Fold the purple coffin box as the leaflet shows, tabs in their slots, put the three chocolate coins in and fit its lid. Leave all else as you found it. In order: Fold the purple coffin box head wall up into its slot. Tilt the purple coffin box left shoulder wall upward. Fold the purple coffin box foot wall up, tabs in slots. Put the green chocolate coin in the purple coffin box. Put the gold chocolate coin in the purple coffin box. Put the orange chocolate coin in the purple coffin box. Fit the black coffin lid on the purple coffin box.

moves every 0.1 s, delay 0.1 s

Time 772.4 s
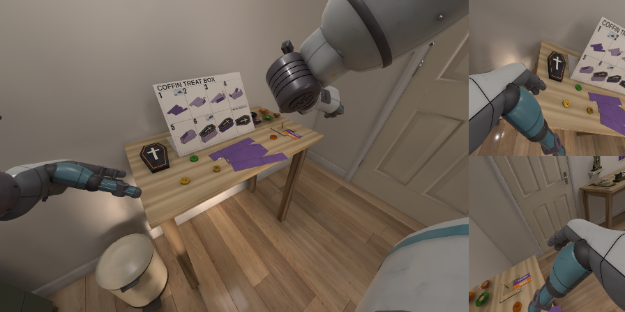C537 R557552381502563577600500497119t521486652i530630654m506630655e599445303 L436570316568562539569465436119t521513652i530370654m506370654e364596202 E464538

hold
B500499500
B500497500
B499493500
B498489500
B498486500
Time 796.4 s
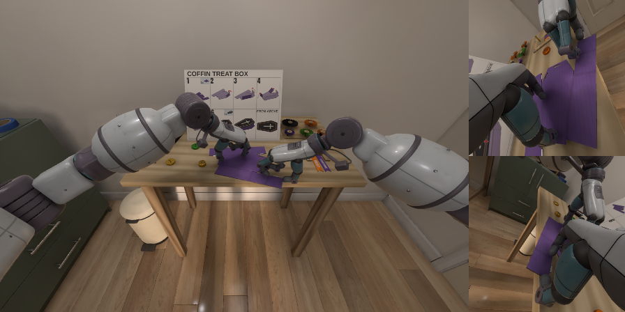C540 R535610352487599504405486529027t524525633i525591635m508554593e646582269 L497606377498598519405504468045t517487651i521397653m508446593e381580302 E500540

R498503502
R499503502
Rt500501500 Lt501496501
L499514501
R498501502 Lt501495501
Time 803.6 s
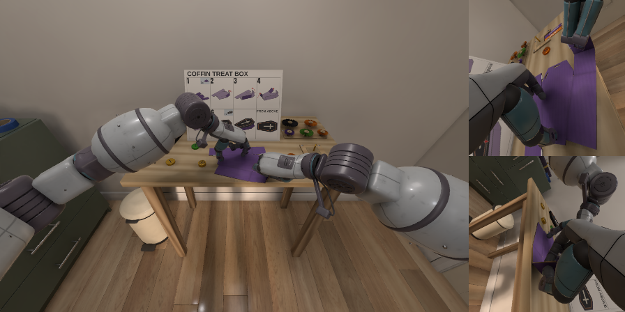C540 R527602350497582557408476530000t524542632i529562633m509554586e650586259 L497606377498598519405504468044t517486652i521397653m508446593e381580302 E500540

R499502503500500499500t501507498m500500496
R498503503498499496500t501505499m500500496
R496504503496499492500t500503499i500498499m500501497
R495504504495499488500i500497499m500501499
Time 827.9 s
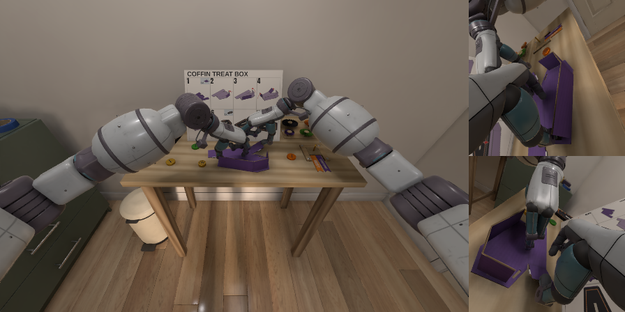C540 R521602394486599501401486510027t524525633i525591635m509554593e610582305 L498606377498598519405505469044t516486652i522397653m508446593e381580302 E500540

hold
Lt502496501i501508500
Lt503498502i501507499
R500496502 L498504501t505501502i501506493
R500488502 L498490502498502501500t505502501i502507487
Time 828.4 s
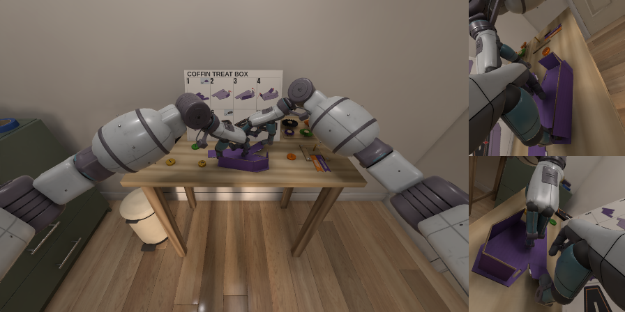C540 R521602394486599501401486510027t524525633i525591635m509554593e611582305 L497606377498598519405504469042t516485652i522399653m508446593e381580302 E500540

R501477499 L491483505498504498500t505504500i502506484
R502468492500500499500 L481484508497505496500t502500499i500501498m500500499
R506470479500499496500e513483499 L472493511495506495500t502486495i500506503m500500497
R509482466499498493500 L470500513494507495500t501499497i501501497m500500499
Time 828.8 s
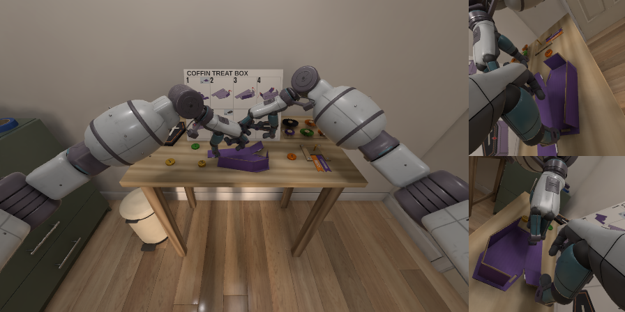C540 R522591392487599502401487510027t524525633i525591635m509554593e611579305 L492601378501599515404505474040t521486653i523406641m508446593e380577301 E500540

R512493460499498491500 L470503514493508495500t500499492i501501492m500500501
R513497460498498491500 L471505514493508496500t501500488i501498493
R511498466498498493500 L472506513494507496500t501497490i500500498m500500501
R508499475498498495500 L473510512495507496500t501496491
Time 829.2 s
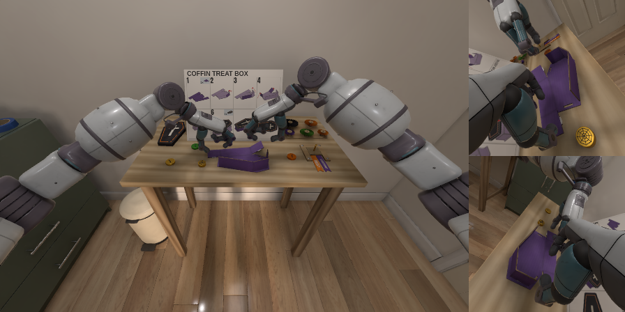C540 R527587376499600501400499507027t524525633i525591635m509554593e620575301 L480602384509599506402510484033t523480642i524408635m508446593e377578299 E500540

R504500485499499497500 L481515509496505497500t501496493
L491519505t501497496e500504499
R500501499499500499500 L498515502t501495501i501506498m500500498
R500501500 L500507500t500500499i500499500m500500499
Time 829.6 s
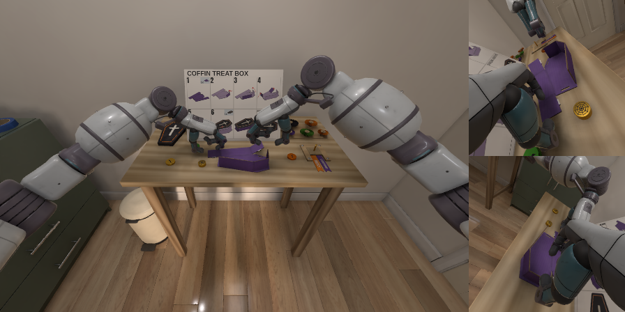C540 R529587370503600500400503506027t524525633i525591635m509554593e624574298 L474609386513599500401513489027t524475635i525410635m508446593e377580298 E500540

Lt500501499m500500501
Lt500501498i499497501m500500501
Lt500500499
hold
R500500500
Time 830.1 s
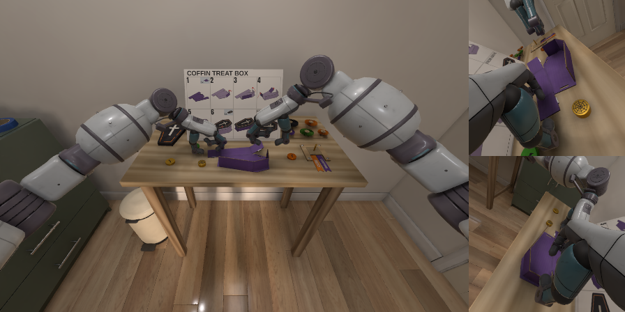C540 R528587370503600499400503506027t524525633i525591635m509554593e623574298 L474609386513599501401513489027t524475633i525409635m508446593e377580298 E500540

R500499499
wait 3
Ri500500501
Rt500496506i500506508m500500507
Rt500485516i501519517m498510532
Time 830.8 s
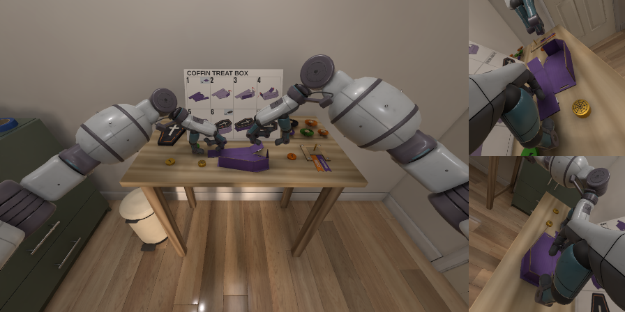C540 R528587370503600499400503506027t524525633i525591636m509554593e624574298 L474609386513599501401513489027t524475633i525409635m508446593e377580298 E500540

Rt501473519i502532517m497542555
Rt501468513i504527510m497571551
Rt499475504i505519502m499565529
Rt497487499m501534508
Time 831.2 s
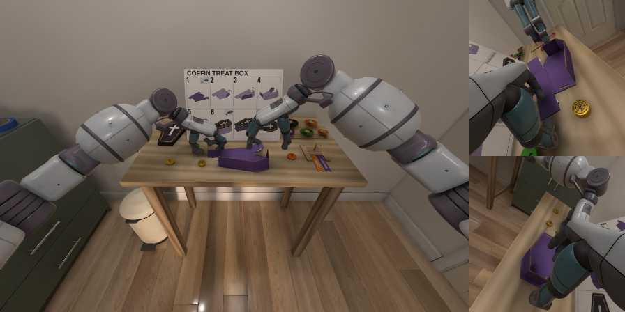C540 R528587370503600499400503506110t525491653i528627654m505616655e624574298 L474609386513599501401513489027t524475633i525409635m508446593e377580298 E500540

Rt497495498m501514499
Rt498498499
R500501500t499506501i500498501m500500499
R500505500t499510502i500495501m500494500e503499498
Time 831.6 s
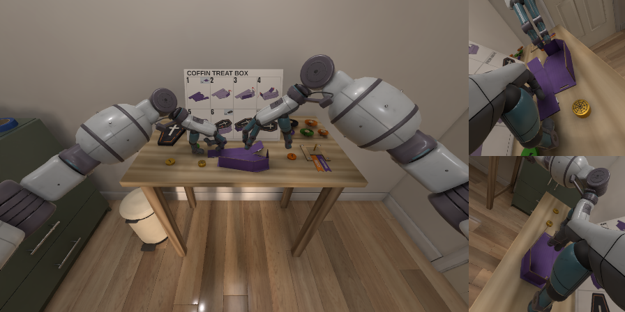C540 R528587370503600499400503506119t522487652i530629654m506629654e624574298 L474609386513599501401513489027t524475633i525409635m508446593e377580298 E500540

R500510500t499513502i500492501m500490501
R500512500t500512500i500490500m500489500
R500513500t500511500i500490500m500488500
R500512500t500508500i500490500m500489500
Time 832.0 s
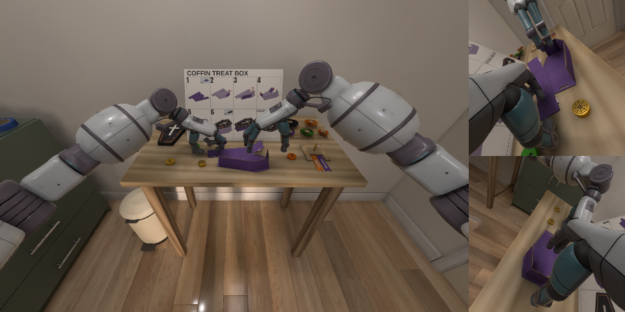C540 R528590370503600499400504506096t522501654i530618655m506618655e624574298 L474609386513599501401513489027t524475633i525409635m508446593e377580298 E500540

R500512500t500503500i500496500m500495500
R500512499t500502500i500496500m500496500
R500513499i500496500
R500512500t500502500i500499500m500499500
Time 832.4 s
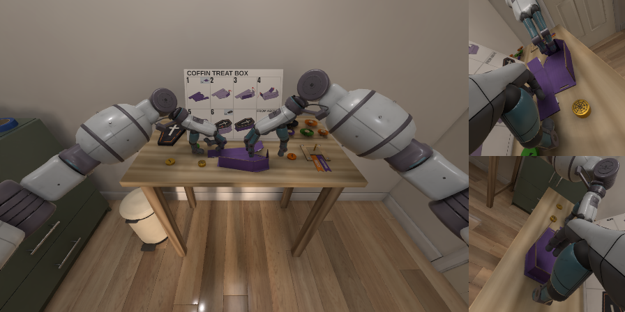C540 R529596370503600499400503506083t522507653i530611655m506609655e625577296 L474609386513599501401513489027t524475633i525409635m508446593e377580298 E500540

R500512501t500509500i500496500m500497500
R500512500t499500500i500499500m499500500
R500511500t500503500i500497500m500498500
R500507500t500496500i501500500m500501500
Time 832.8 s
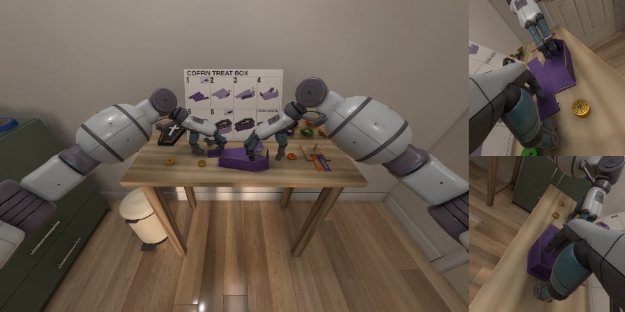C540 R529601370503600499400504506076t521511654i530608655m506608655e625579295 L474609386513599501401513489027t524475633i525409635m508446593e377580298 E500540

hold
Ri500501500
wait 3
R500499500
hold
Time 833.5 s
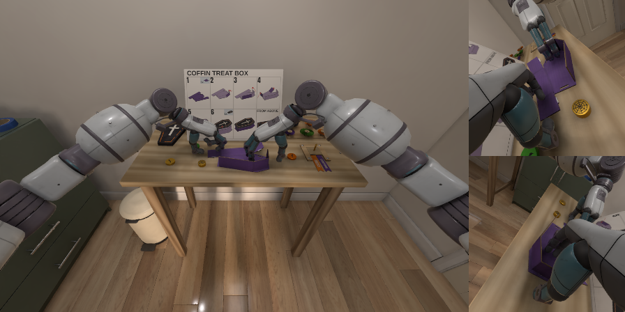C540 R529602370503600499400503506079t521508654i530608655m506608655e625580295 L474609386513599501401513489027t524475633i525409635m508446593e377580298 E500540

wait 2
R500501500
R500505500
R500508500
R500509500
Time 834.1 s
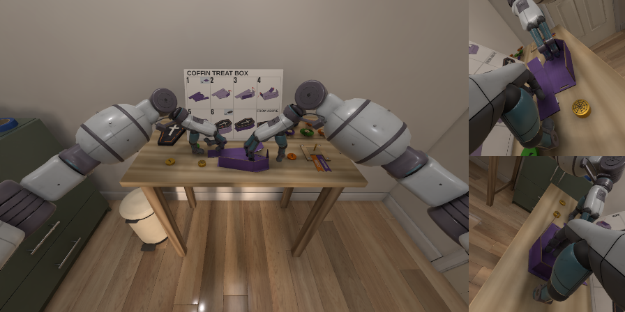C540 R529602370503600499400503506079t521508654i530608655m506608655e625580295 L474609386513599501401513489027t524475633i525409635m508446593e377580298 E500540

R500508500
R500508500
R500510500
R500511500
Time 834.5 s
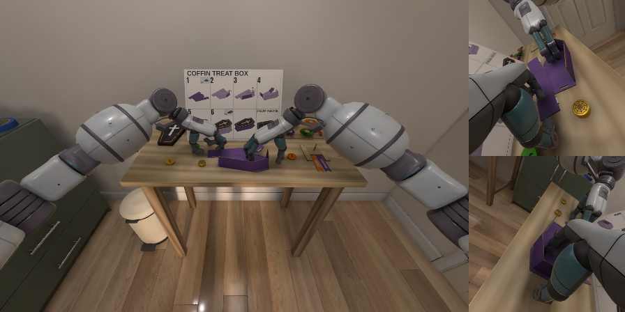C540 R528604370503600500400503506079t521508654i530608655m506608654e625581294 L474609386513599501401513489027t524475633i525409635m508446593e377580298 E500540

R500512500
R500512500
R500513500m500502501
Ri500502500
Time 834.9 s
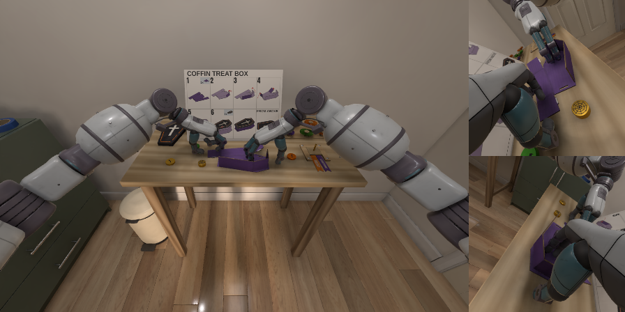C540 R528605371500600500400500506078t521508654i530607655m506607654e625582294 L474609386513599501401513489027t524475633i525409635m508446593e377580299 E500540

hold
Rm500503501
hold
Ri501503500 L500502501
R500513500m500504501 L502503502
L504505502
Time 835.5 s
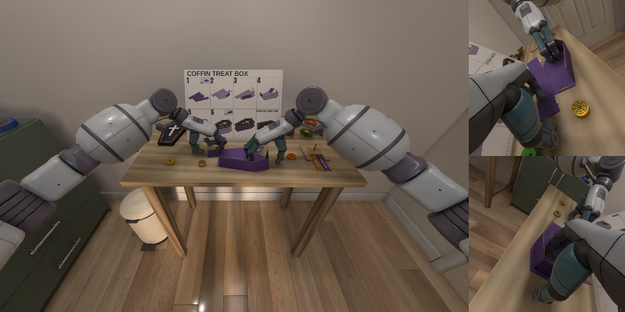C540 R528605371500600500400500506078t521508654i530607654m506607654e625583293 L474609386513599501401513489027t524475633i525409635m508446593e377580299 E500540

L505505502
L503506502
Rm499504502 L501506502
L500508501
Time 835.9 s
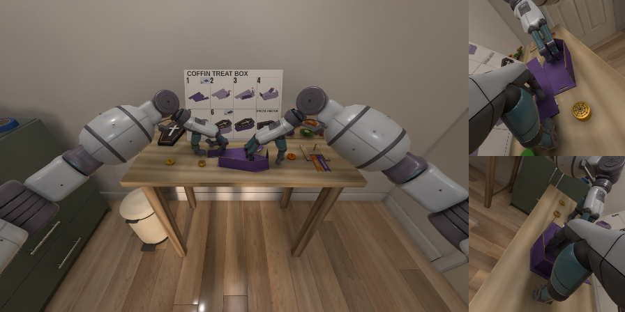C540 R528605371500600500400499506079t521508654i530608654m506608654e625583293 L476610387513599501401513489027t524475633i525409635m508446593e378581299 E500540

Ri501503501 L500501501
L500501502
Rm500505502 Lt501501501
R499514500i501504500
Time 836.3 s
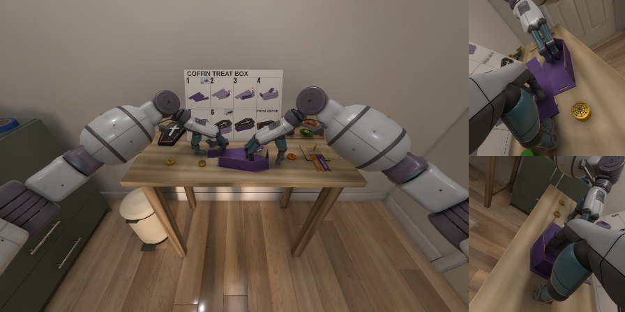C540 R528605371500600500400500506079t521508654i530607655m506607654e625583293 L476610387513599501401513489027t524475633i525409635m508446593e378581299 E500540

hold
hold
Rm499505502 L501502502
L503503502
Rm499506502 L504503502
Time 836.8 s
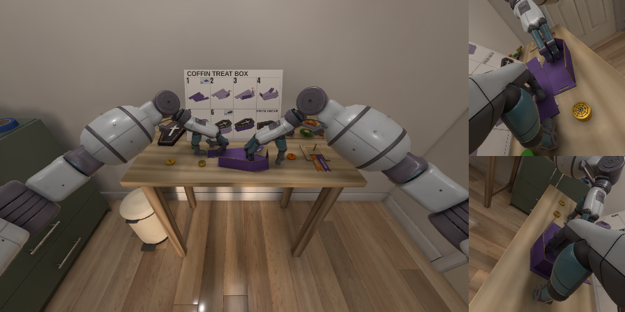C540 R528605371499600500400499506079t521508654i530607655m506607654e625583293 L476610387513599501401513489027t524475633i525409635m508446593e379581299 E500540

L504503502
Ri501505499 L504503502
L503503502
L502503502
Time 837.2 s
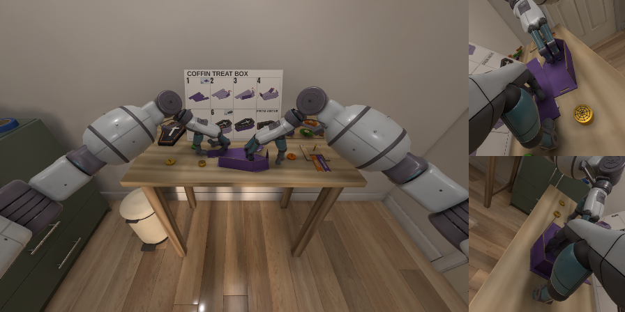C540 R528605371499600501400499506080t521508654i530610655m506607654e625583293 L478610387512599501401513489028t524475633i525409635m508446593e380582300 E500540

R500514501i500499500m500508502 Lt500499500
Ri499497501
Ri499496500m500509502
hold
Ri499495500m500509502 L502501502t500499499
Ri499495501m500510503 L503499502
L503495502
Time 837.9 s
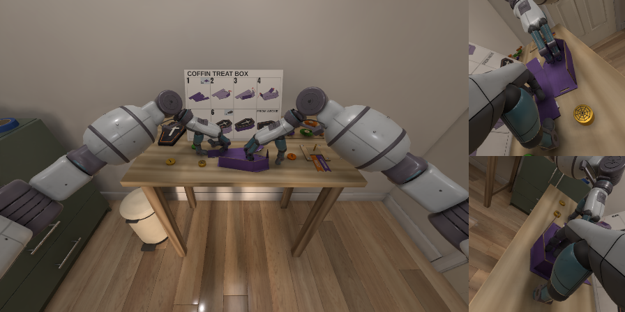C540 R528605371500600501400500506080t521508654i530611654m506607654e625583293 L478610387512599501401512489028t525475634i525409635m508446593e380581300 E500540

Ri500494501m500511503 L504491502t499499499
L506487502
Rm500512502 L509486502t499498499
Ri499493500 L512485503
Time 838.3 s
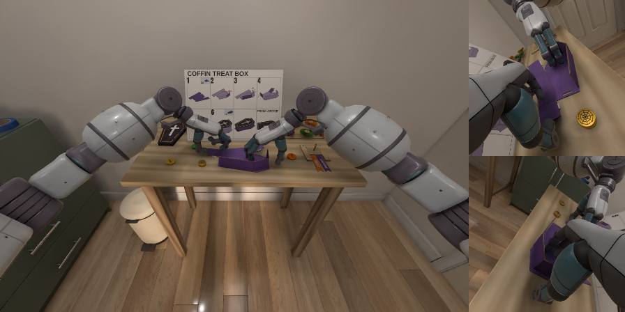C540 R528605371499600501400499506079t521508654i530610655m506606654e626583293 L479607387513599501401513489028t525476634i525409635m508446593e380580301 E500540

Rm500513502 L515486503
L517489503
Ri500493500m500514502 L517493504t499498499
L514498504
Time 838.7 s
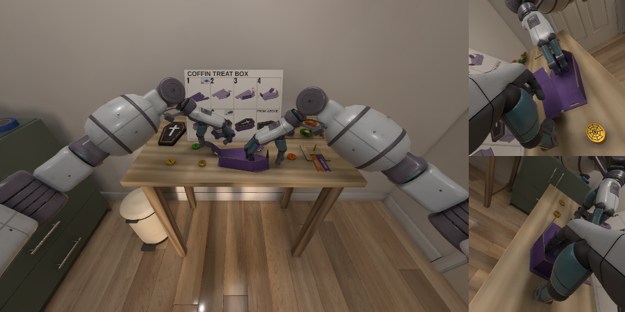C540 R528605371500600501400500506079t521508654i529609654m506607654e625583293 L483600388513599501401513489027t524475633i525409635m508446593e383578304 E500540

L511501503
L506503503
Rm500514503 Lt500500501
L501504502t500501502
